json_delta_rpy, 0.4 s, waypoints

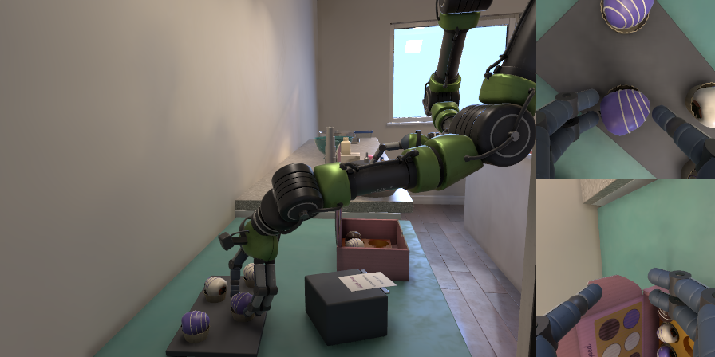R 309 -196 196, 78 -25 -57, -58 4 -81, 44, tips 0 -31 146, 12 29 147, -12 30 147. L 659 261 45, 27 7 -96, 58 -81 10, 51, tips 0 34 146, 12 -33 146, -12 -33 147. Base. Camera 567 939 394, 6 -98 -18, -100 -5 -4

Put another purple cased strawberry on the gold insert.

{"right": {"position": {"x": -0.1, "y": 0.0, "z": 0.1}, "thumb": {"thumb_x": 0.0, "thumb_y": -0.6, "thumb_z": 0.0}, "index": {"index_x": 0.0, "index_y": 0.1, "index_z": -0.1}, "middle": {"middle_x": 0.0, "middle_y": 0.2, "middle_z": 0.2}}, "left": {"position": {"x": 0.1, "y": 0.0, "z": 0.0}, "grip": 0.27, "thumb": {"thumb_x": 0.0, "thumb_y": -9.6, "thumb_z": 0.0}, "index": {"index_x": 0.0, "index_y": 8.4, "index_z": 0.1}, "middle": {"middle_x": 0.0, "middle_y": 8.5, "middle_z": 0.0}}}
